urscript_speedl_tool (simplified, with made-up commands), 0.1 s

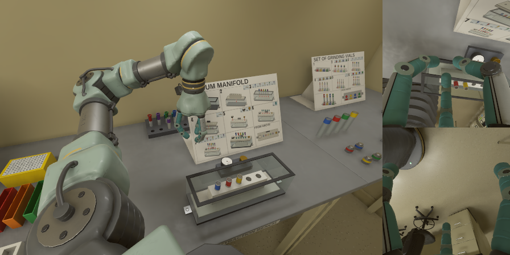R 509 177 -232, 0 100 0, 73 0 -69, 142, tips 0 -84 145, 73 42 145, -72 42 146. L 7 334 417, 1 100 -1, 50 1 87, 25, tips 0 20 146, 18 -10 147, -18 -10 146. Base. Head 51 36. Camera 511, 0 59 80, 100 0 0

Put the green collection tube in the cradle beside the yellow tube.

right: speedl(in_tool([0.000, 0.000, 0.000, 0.00, 0.00, 0.00]), a=5)
right: rq_move(0)
right: set_thumb([0.000, 0.000, 0.000])
right: set_index([0.000, 0.000, 0.000])
right: set_middle([0.000, 0.000, 0.000])
left: speedl(in_tool([0.231, 0.022, 0.013, -0.06, 0.04, -0.43]), a=5)
left: rq_move(209)
left: set_thumb([0.000, 0.000, 0.000])
left: set_index([0.000, 0.000, 0.000])
left: set_middle([0.000, 0.000, 0.000])
set_base([0.000, 0.000, 0.00])
set_head([0.00, 0.00])
